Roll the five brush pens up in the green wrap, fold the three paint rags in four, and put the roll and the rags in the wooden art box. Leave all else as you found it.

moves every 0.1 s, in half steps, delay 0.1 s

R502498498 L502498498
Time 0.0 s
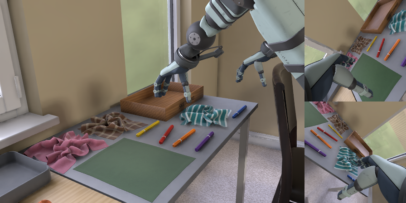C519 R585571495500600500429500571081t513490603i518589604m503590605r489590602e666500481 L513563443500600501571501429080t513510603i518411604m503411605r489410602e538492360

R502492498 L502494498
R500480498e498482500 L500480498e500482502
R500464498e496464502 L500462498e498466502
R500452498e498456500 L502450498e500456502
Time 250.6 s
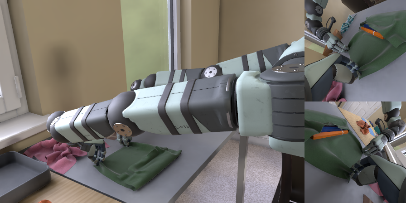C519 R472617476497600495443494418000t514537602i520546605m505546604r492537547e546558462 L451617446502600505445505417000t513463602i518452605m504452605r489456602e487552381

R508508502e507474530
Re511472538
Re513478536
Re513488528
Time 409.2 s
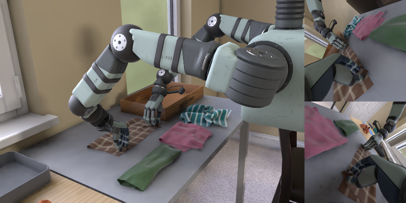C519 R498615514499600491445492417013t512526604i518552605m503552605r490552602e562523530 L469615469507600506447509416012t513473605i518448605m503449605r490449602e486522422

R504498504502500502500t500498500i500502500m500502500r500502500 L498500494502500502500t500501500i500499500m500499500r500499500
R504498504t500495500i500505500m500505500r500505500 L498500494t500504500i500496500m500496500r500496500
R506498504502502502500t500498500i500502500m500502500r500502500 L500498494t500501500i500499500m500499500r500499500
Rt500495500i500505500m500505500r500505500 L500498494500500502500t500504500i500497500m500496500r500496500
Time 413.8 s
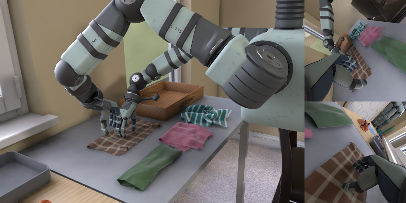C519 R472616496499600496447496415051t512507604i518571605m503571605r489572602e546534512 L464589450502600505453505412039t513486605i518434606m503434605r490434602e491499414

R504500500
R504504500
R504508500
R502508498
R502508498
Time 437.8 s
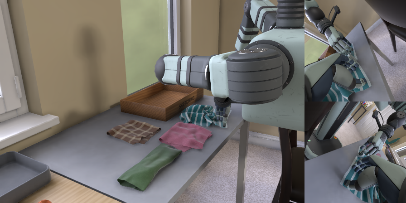C519 R579617546498600496458496409035t513516604i518563605m503563605r490564602e601508541 L568616516501600504482504402035t513485605i518437606m503437605r490436603e511546449

R500506498
R500506498
hold
L498506498
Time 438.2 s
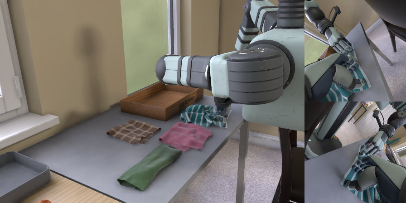C519 R579617546498600497458497409035t512515604i518563605m503563605r490564602e601509542 L568616516501600504482504402035t512485604i518437606m503437605r490436603e511546449

hold
Lt501499500
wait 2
Ri500499500m500499500r500499500 Li500502500m500501500r500502500
Rt500502500i500498500r500496500 Lt501497500r500504500
Rt501508499i500496499m500498499r500494500 Lt501493499i500505499m500502499r500506500
Rt501513498i500493499m500496499 Lt501488498i500507499m500504499r500505500
Rt501514497i500493498r500497500 Lt501488498r500504500
Rt501514497i499492499m500495500r500497500 L500506498502500500500t501487498i500506499m500505500r500503500
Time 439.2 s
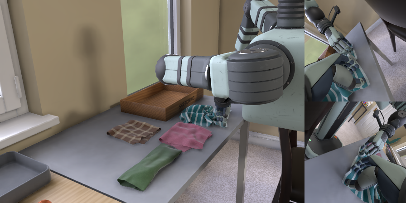C519 R579617546498600497458497409023t513523603i518558605m503560604r490558602e601509542 L568617516501600504482504402024t513478603i518443605m503440605r490442603e511546449

Rm500496499r500496500 Li500505499r500503500
Rt500504500m500497500 L500506496t500496500m500503500r500504500
R502504498t500500501i500498500m500497500r500496500 Lt500500501m500503500r500504500
Rt500498501r500497500 Lt500503501r500504500
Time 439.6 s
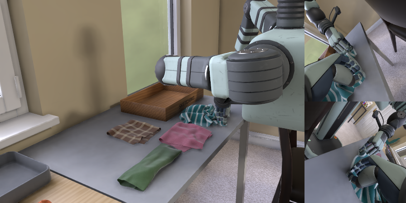C519 R579618545498600496458496409009t514533601i517552604m503556604r490555602e601509542 L568617516501600505482505402010t514468602i518448604m503444604r490445603e511547449

R502504500500500500500r500497500 L498506496500500500500t500503501i500500501
R502506500498500500500 L498508496502500500500r500502500
Rm500499501r500498500 Lt500502501m500501500
Rt500504499i500497500m500498500 Lt500498500i500503500m500502500r500502500
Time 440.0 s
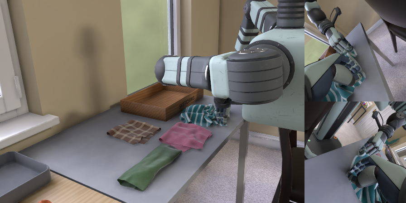C519 R578618545497600495458495409008t514532602i517551604m503554604r490551602e601510542 L568617516501600506482506402008t513468602i518449604m503446604r490450603e510547448

Rt500508498i500495499m500497500 L498508496500500500500t500496499i500504499m500503500
R504506500498500500500t501512496i500492498m500496499 Lt501491497i500507498m500504499
Rt501511496i500492498m500496499r500499500 Lt501491497i500506498m500504499r500502500
Rt501510496i500492498m501495499r500498500 L500508496502500502500t501490496i499507498m500504499
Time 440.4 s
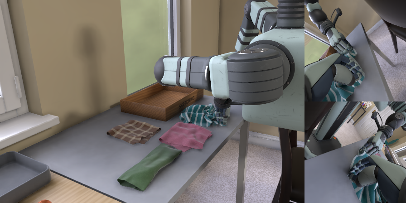C519 R578618545497600494458494409002t514536601i517549603m503552604r490550602e602511542 L568617516502600507482507402002t514465601i518452604m503449604r490451603e510547448

R502506500498502500500t501510496i500492498 Lt501490496i499507498m500504500
Rt501511495i500491497m500495499r500498500 L500508496502500500500t501489495i499508497r500502500
R504506500498500500500r500498500 L498508498t502488495i500509497m501503499
R504506500498500500500t500512495i499491497r500498500 L498508498502500500500i500510497r500502500
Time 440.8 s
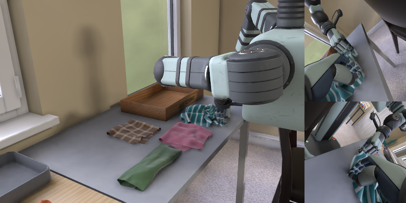C519 R578618545496600493458492410000t515536601i518548604m504550604r490548602e602511543 L568617516501600509482509402000t513464601i517452604m503453603r490453603e510547448

Ri499490497 Lt502487495m500503499
R504506500498500500500m501495499r500499500 L498508496502500500500
Rt501513494m501495498r500499500 Li499510496r500501499
R502506500i500489496m501494498r500498500 Lt501486494i499511496m500503499r500502500
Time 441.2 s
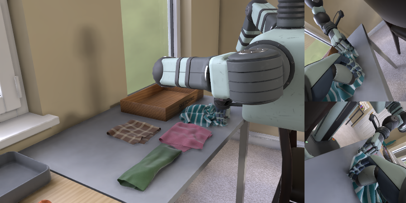C519 R579617545496599491459490410000t514536602i517548604m503549604r490546602e603512543 L568617516502599511482511402000t514463602i518452604m503454603r490455603e509548447

R502506500500502500500t501514494
L498506498r500501500
hold
L498508498i500512495
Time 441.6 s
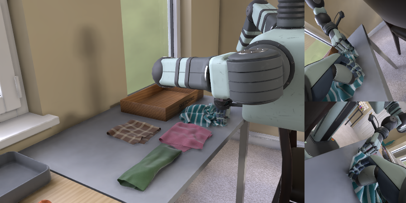C519 R578617546495599490458489410000t515536602i518548605m504549605r490544602e604513543 L568617516502599511482511402000t513463602i517452605m503455603r490456603e509548447

Lt502485493r500501500
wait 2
R504504498 L500504496
R502494498e498494502 L500494496i498512496e500492500
R502478498e498478502 L500478498e500476500
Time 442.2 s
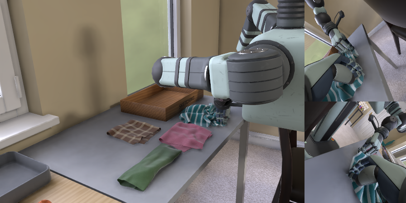C519 R579617546495599490458489410000t515536602i518548605m504549605r490544602e604512543 L568617516502599511482511402000t514463602i519452605m503455603r490457602e509547447

R502458496m500494498e500462502 L500460498m501503499e500460500
R502444496e500452500 L500446496i500513495m501504499e500450500
R500442496e500452498 L500442496i500513495r500501500e500448500
R500452496t500515493i499488495r500499500e502460500 L500452496t502484493e500456500
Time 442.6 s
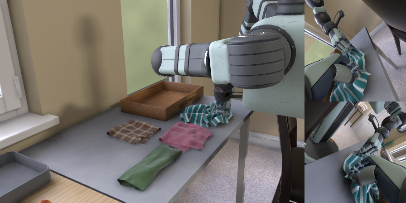C519 R579608546495599490458489410000t515536602i518548605m503548605r490544602e604504543 L568607516502599511482511402000t513463602i518453605m504455604r490457602e508540447

R500460498e500466502 L500462498e500462500
R500460498e500466502 L502460498e502460500
R502458498e500464502 L502460498e502460500
R502460496e500466502 L500460496m500504498e500462500
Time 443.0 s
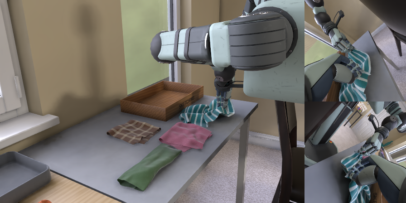C519 R579599546495599490458489410000t515536602i517548605m503548605r490543602e604494543 L568598516502599511482511402000t513463603i518453605m504455604r490458602e508530447

R500468496e500474504 L500468496e500468500
R500482496e500488506 L500484498t502484492e502480500
hold
hold
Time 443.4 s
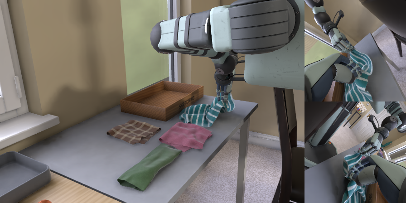C519 R579593545495599490458489410000t515536602i517548605m503548605r490543602e604488543 L567593516502599510482511402000t513463603i518453605m504455604r490458602e509523447

hold
hold
L500496496502500500500
hold
R502490498 L500490498500502500500
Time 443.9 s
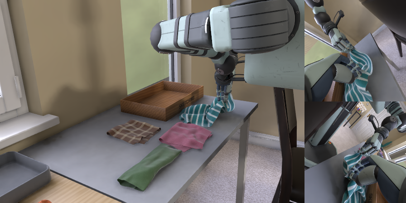C519 R579593546495599490458489410000t515536602i517548605m503548605r490543602e604488543 L568593516502599511482511402000t513463603i518453605m504455604r490458602e508523447

R504478500500502500500 L498478498500506500500
R506466502500504500500 L498466496500508500500
R508456502502504500500 L498458494498508500500
R508448504502506500500 L496450494498510500500
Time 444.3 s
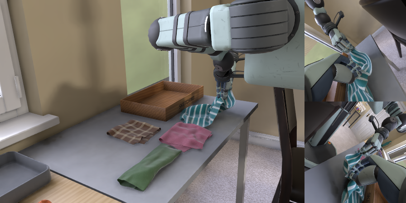C519 R579589546495599490456489411000t515536602i517548605m503548605r490543602e605485542 L567589516502599511479511403000t513463603i518453605m504455604r490458602e507520446

R510444504502506498500 L494444496498512500500
R512442504502506498500 L494440496498514502500e488468496
R510440504502506500500 L494440496498514502500
R510442504500508500500 L496442496500512500500
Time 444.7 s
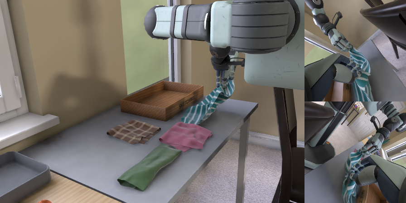C519 R582578548496600492453491412000t514536602i517548605m503548605r490543602e609475538 L566577515503600509470509405000t513463603i518453605m504455604r490458602e505512445

R510444504500508498500 L496444496500510500500
R510444504502506498500 L494444496498510500500
R510444504502506500500 L494444496498512500500
R510444502502506500500 L494444496498512500500
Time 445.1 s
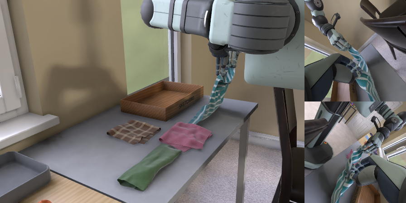C519 R584564550496600494447493415000t514536602i517548605m503548605r490543602e615465531 L565564515503600508461508408000t513463602i518453605m504455604r490458602e503502443

R510442504502506498500 L494442498498510502500
R510440504500506498500 L494440498498510502500e502468494
R512442504500506500500e515480480 L494442496498510500500e500474494
R510446504502506500500e505484482 L494446496498510500500e500476494
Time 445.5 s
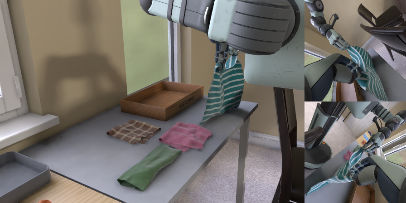C519 R586551551496600495443493418000t514536602i517548605m503548605r490543602e619459525 L563551514503600506453507412000t513463602i518453605m504455604r490458602e502495441

R508452502502504498500e504488484 L494452496500510500500
R506462500500504498500e506492490 L494462498500508500500
R506474500e506496496 L496474498
R504486500e502500500 L500486498500502502500
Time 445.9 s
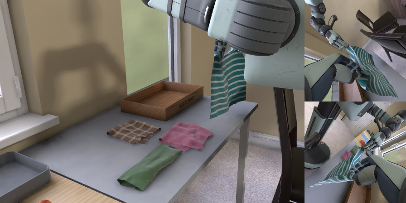C519 R588543552497600496441495420000t514536602i517548605m503548605r490543602e620457522 L562543514503600505448506415000t513463602i518453605m504455604r490458602e502492440

R502494498 L502494498
hold
hold
hold
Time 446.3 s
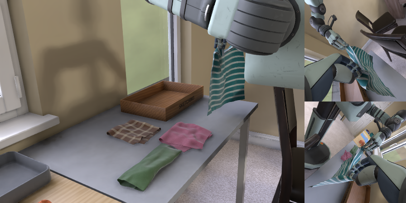C519 R588541552497600495440495420000t514536602i517548605m503548605r490543602e620457522 L562541515503600505447506415000t513463602i518453605m504455604r490458602e503490440

hold
hold
hold
hold
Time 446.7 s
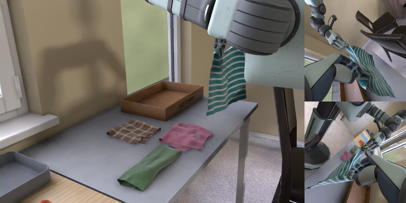C519 R588541552497600495440495420000t514536602i517548605m503548605r490543602e620457522 L562541514503600505447506415000t513463602i518453605m504455604r490458602e503490440

hold
hold
hold
hold
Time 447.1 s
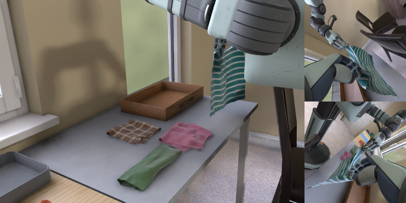C519 R588541552497600495440495420000t514536602i517548605m503548605r490543602e620457522 L562541514503600505447506415000t513463602i518453605m504455604r490458602e503490440

hold
hold
hold
hold
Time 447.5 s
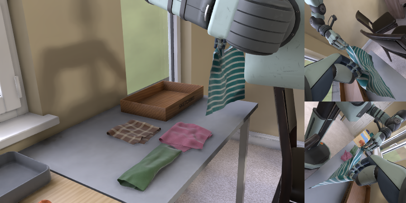C519 R588541552497600495440495420000t514536602i517548605m503548605r490543602e620457522 L562541514503600505447506415000t513463602i518453605m504455604r490458602e503490440

hold
hold
hold
hold
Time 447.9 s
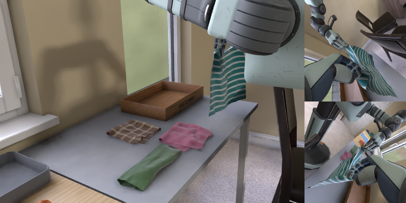C519 R588541552497600495440495420000t514536602i517548605m503548605r490543602e620457522 L562541514503600505447506415000t513463602i518453605m504455604r490458602e503490440

hold
hold
hold
hold
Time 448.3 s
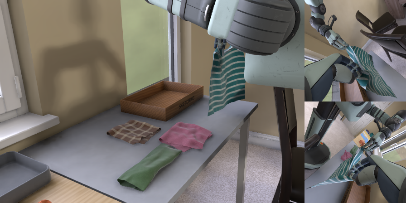C519 R588541552497600495440495420000t514536602i517548605m503548605r490543602e620457522 L562541514503600505447506415000t513463602i518453605m504455604r490458602e503490440

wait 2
R504500496502500500500 L502500494
R508502494 L504502490
R510504494e490504506 L506506490
R510506494e486506508 L508510490
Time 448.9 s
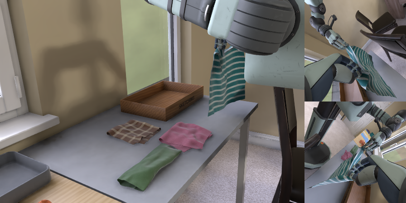C519 R589542552497600496440495420000t514536602i517548605m503548605r490543602e619456521 L562541514503600505447506415000t513463602i518453605m504455604r490458602e503490440

R510510496e486508510 L508512490498502500500
R510514494500498500500e486508510 L506514490
R508514496e486508512 L504514492
R504516496e486510512 L502516494
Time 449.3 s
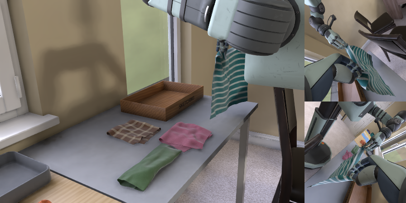C519 R591544552497600496441495420000t514536602i517548605m503548605r490543602e616457523 L564544512503600504446505416000t513463602i518453605m504455604r490458602e503492440

R498520500e486514516 L496522498
R490526504 L490526504
R480530511 L480530511
R474534515 L476534515
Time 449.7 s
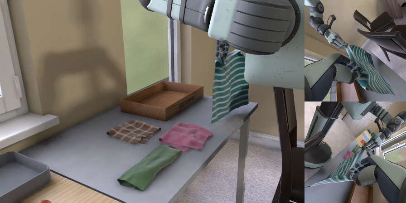C519 R590550553497600496441495419000t514536602i517548605m503548605r490543602e612461527 L562550513503600504446505416000t513463602i518453605m504455604r490458602e501496441

R475528517 L474530515
R475522517 L474524515
R474518515 L472520515
R473516517 L471516517
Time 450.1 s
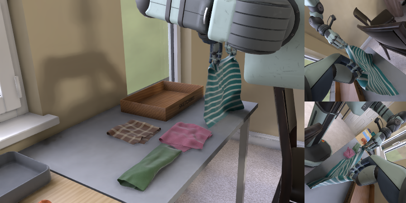C519 R584556556497600496441495419000t514536602i517548605m503548605r490543602e611465531 L557556517503600504446505416000t513463602i518453605m504455604r490458602e501499441

R471514519 L471514519
R469514519 L471514521
R471512519 L473512517
R475510517 L474508515
